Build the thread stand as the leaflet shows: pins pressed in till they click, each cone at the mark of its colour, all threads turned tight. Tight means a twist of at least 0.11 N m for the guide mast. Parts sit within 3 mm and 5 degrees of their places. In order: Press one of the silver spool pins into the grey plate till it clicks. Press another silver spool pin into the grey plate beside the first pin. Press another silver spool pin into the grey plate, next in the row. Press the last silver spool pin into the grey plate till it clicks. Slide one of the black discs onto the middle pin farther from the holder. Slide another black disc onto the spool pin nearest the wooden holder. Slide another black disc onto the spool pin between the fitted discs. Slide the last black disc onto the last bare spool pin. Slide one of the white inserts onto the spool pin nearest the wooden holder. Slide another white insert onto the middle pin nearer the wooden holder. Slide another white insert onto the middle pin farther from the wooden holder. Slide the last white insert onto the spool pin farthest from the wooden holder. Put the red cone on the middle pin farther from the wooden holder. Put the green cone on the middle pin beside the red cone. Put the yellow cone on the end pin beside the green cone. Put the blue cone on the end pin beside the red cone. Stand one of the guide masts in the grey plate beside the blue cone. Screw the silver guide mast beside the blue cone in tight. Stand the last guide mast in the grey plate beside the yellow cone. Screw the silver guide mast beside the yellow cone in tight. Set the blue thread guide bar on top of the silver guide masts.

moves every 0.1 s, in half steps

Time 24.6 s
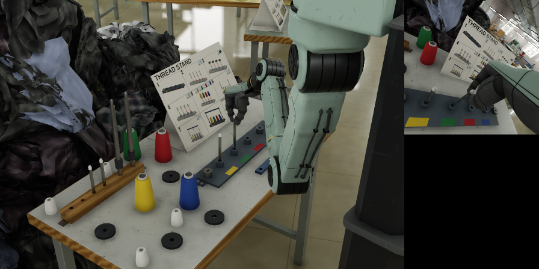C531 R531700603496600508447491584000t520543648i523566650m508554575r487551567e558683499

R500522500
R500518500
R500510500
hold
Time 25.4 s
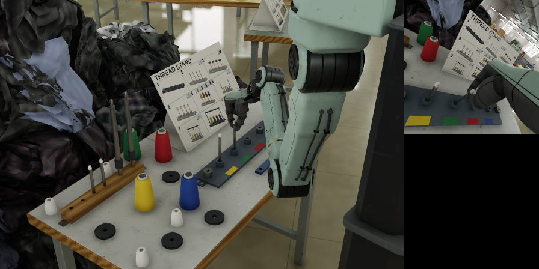C531 R531705603496600508447491584000t520544648i522566650m508554576r487551568e558684497

R501516498
R500514500t505529488r500500499
R500516500m500500499
R499520497
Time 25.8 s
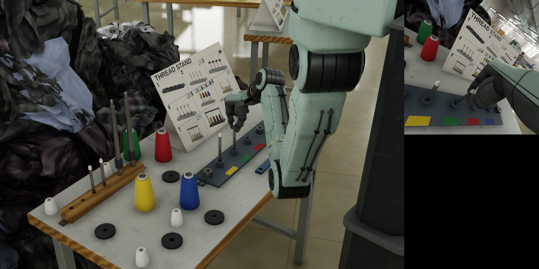C531 R531706603496600509447490584000t520545648i522566650m508554576r487551567e558684496

R499522497
R501522498
R501520498
R499510497
R498502499
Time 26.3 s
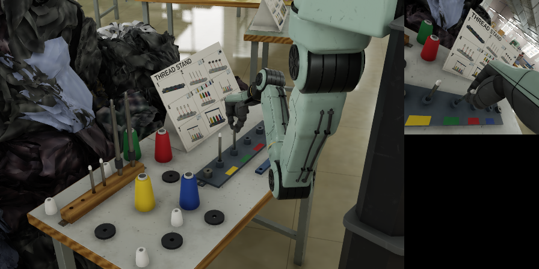C531 R531706603496600509447491584000t520545648i522566650m508554576r487551567e558684496

R500502500
hold
hold
R498502499t503521492i504478491
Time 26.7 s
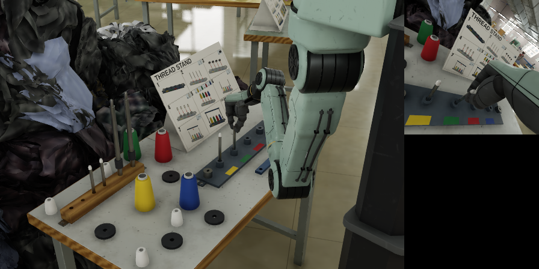C531 R531706603496600508447491584000t520544648i522566650m508554576r487551567e558684496

R500500500t501507498i501492498
R500496500t500499500i500501500
R500492500
R500480500
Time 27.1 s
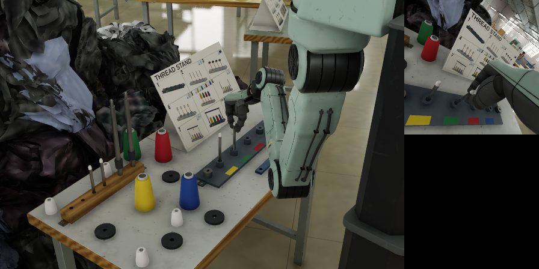C531 R531705603496600508447491584000t520542649i522568651m508554576r487551567e558684496

R498466499t501500500i500500499
R495456491t501498500i500502500
R487452481t500493499i499508499m500499503r500499504
R470458457500498500500t499493500m500499505r500499506
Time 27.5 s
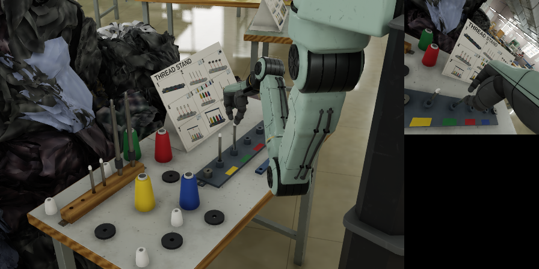C531 R529696600496600508447491584006t520538648i521573650m508553577r487551569e557684498

R451470435498496499500t499496500i499505500m500499509r500499507
R438480424498496499500m500499508r500499507
R430488423498494499500t500501500m500501505r500499506
R426494423497494501500m500500503r500499504
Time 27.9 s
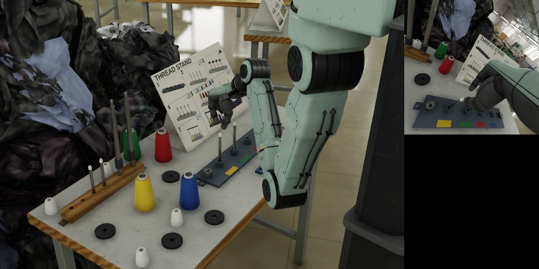C531 R515691583497600508444491582010t520536648i521576650m508553586r487549578e554687490

R421496427499494502500m499500503r500499502
R418498430499494502500m499500503
R416498434497492501500
R414500439497492501500
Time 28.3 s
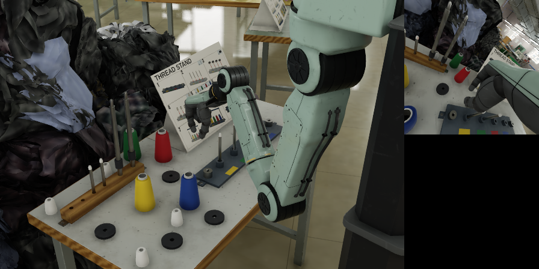C531 R497691568496600507440492580009t520536648i521576650m508553589r487548579e550689481

R412502443498492499500m500500501
R408502446500492500500
R406502451499492502500
R404502455499494502500
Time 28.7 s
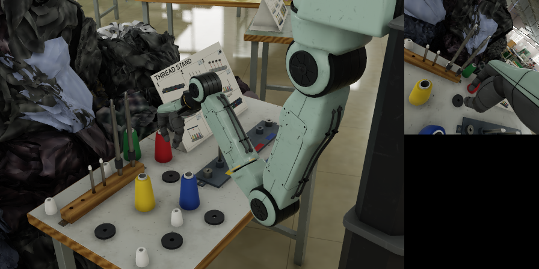C531 R477691557496600507436492576009t520536648i521576650m508552590r487548579e545689478

R402504458499494502500
R401504462499492502500
R401504466499492502500
R398504472499494502500
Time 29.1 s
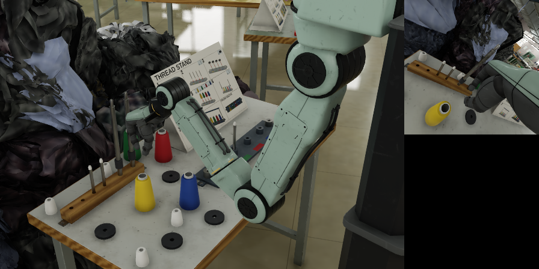C531 R455692548496600506432492573009t520536648i521576650m508552590r487548579e536687480

R397504475499494502500
R396506482499494502500
R398508487499494502500
R402508491
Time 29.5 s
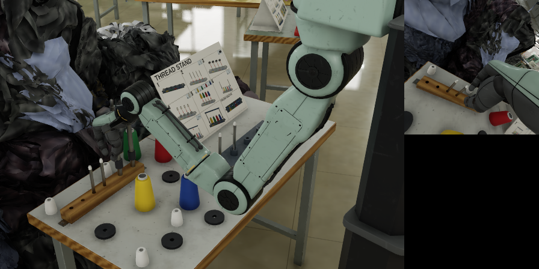C531 R432694544496600505429493570009t520536648i521576650m508552590r487548579e523682483

R411510496501496503500
R436512501
R463510504
R483506503
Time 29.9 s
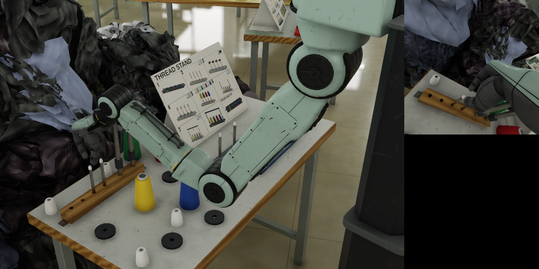C531 R419696544495600505428493569009t520537648i521576650m508552590r487548579e515677485

hold
hold
hold
hold
hold
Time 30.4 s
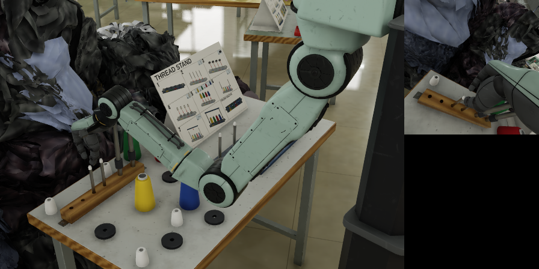C531 R419696544494600506428492569009t520537648i521576650m508552590r487548579e515677484

R502516501
R502532501
R502544501
R499546502
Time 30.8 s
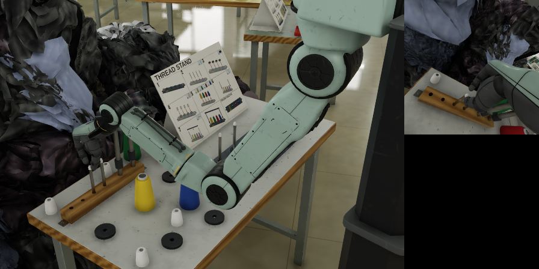C531 R419702545495600505428492569009t520537648i521576650m508552590r487548579e517679484

R500536500
R500522500
R500510500
hold
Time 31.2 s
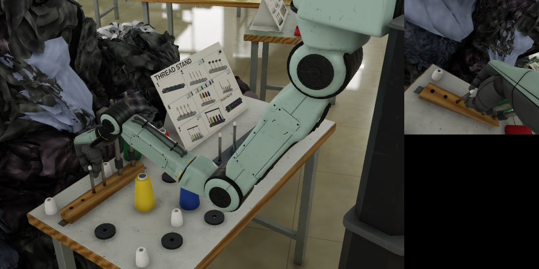C531 R419708545495600505428492569009t520537648i521576650m508552590r487548579e518680483

hold
Rt500502500i501496500
Rt500504500i501495500
Ri501494500
Rt499504500i500495500
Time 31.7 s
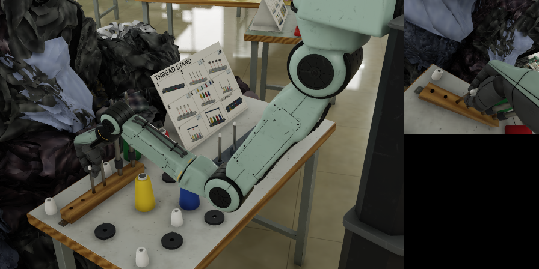C531 R419708545494600506428492569003t520540648i522571650m508552590r487548579e518680483

Rt499503500i500495500
Rt500503500i501494500
Rt500499500i500496500
Rt501504499i501495498m500500499
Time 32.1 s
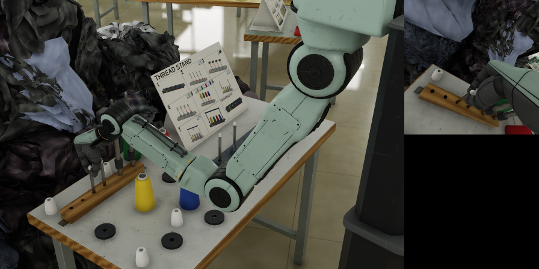C531 R419708545494600506428492569000t519541649i522567651m508553590r487548579e518680483

Rt501510497i501491496m500500496r500500497
Rt502514495i502489495r500500496
R498492499t501513496m500500496
R499476497i502488496m500500496r500500497
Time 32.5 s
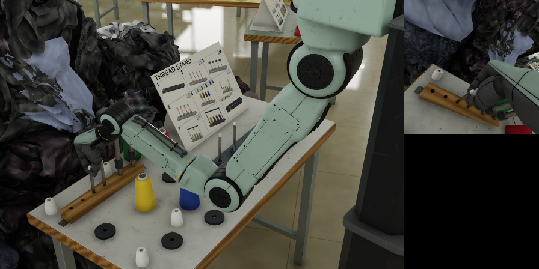C531 R419708545495600505428492569000t519543648i522566650m508553586r487548576e518679483

R500460500r500500497
R502448501m500500496r500500497
R509436500m500500496r500501497
R522424501498502499500r500501497
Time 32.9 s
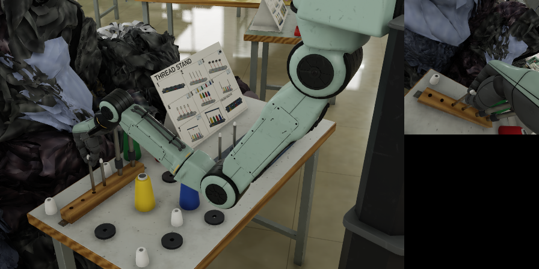C531 R419699545494600506428492569000t519543648i522566650m508553581r487548573e516678484

R544422505498504499500m500500497r500501497
R571432509498506499500t502512497m500500497r500501497
R591450514499506497500
R601466521499506497500m500501498r500502498
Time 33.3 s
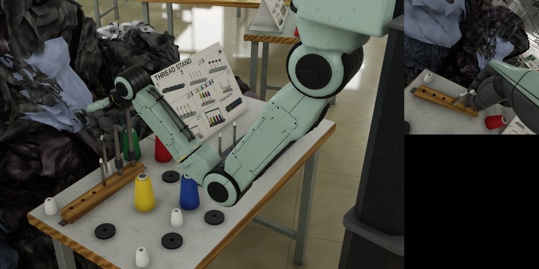C531 R434682546494600506431492572000t519543648i522566650m508553577r487550568e518679486

R604480527499508497500
R604490532498508499500
R603496535498508499500
R603500540499508497500
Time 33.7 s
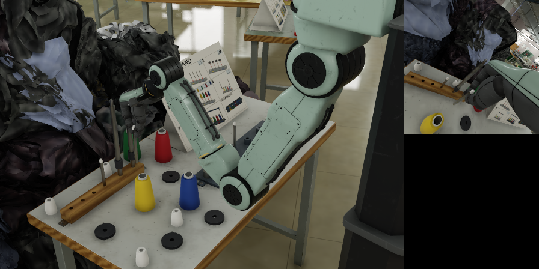C531 R456679553494600506435492576000t519543648i522566650m508554576r487552567e529683487

R602504546501508498500
R599506549501510498500
R595508552499510497500
R593510557499510497500
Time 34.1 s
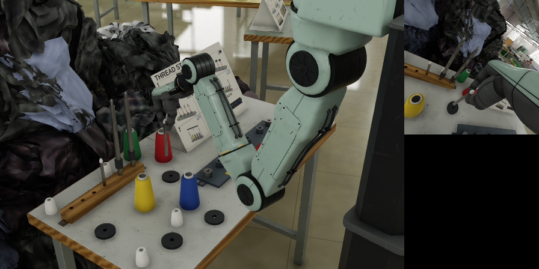C531 R478680563495600506441492580000t519543648i522566650m508554576r487552567e538685488

R591510561501510498500
R587510563500508500500
R586510567500508500500
R582510570501510498500
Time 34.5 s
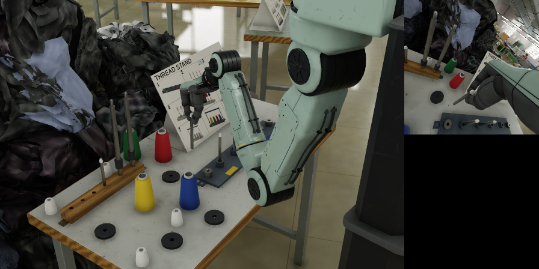C531 R498682578495600506446492584000t519543648i522566650m508554576r487552567e546685492

R579512573501510498500
R575512575501510498500
R571510580503508499500
R569510583503508499500
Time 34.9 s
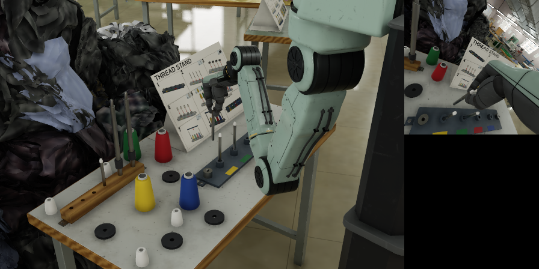C531 R514685594496600506452493587000t519543648i522566650m508554576r487552567e550682500

R565510586502508501500
R560512588500506500500
R554512587501506498500
R548512585503506499500
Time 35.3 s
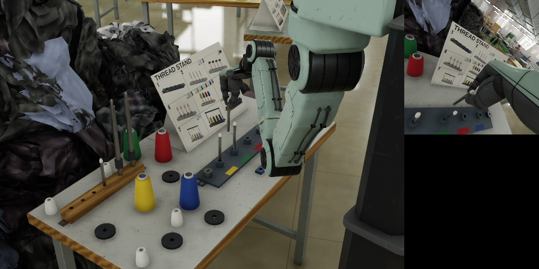C531 R528688614497600506456493590000t519543648i522566650m508554576r487552567e555676512

R536512570
R522512548503504499500
R510508527
R502502510
